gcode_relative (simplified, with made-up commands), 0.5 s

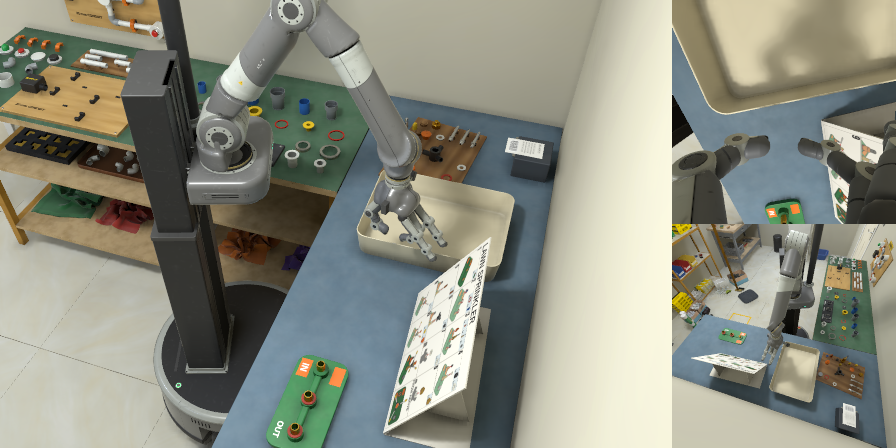R 491 -154 145, 1 -6 -100, 84 -55 4, 33, tips 0 -29 158, 30 124 157, 0 27 161, -30 125 157. Base. Camera 337 -1371 1413, 0 70 -71, 100 -1 0

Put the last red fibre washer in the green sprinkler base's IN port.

G91 G1 X64.1 Y121.8 Z1.2 A0.4 B-0.4 C0.0 S33.3
